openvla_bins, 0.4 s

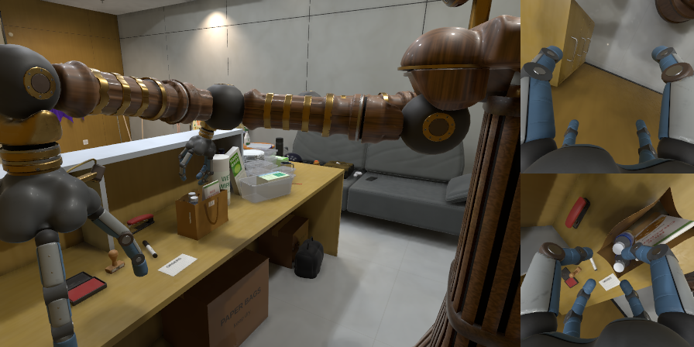R -292 11 1306, -36 91 22, 82 42 -38, 81, tips 0 -49 179, 48 0 179, 0 52 179, -48 0 179. L -283 167 432, -2 96 29, 82 -15 56, 195, tips 0 110 179, 110 0 179, 0 -110 179, -110 0 179. Camera 643, 0 -96 -28

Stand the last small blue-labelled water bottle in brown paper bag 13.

166 91 92 129 127 127 118 128 128 128 128 128 128 128 125 128 128 128 128 128 128 128 128 128 128 255 128 128 128 128 128 128 128 128 128 128 128 128
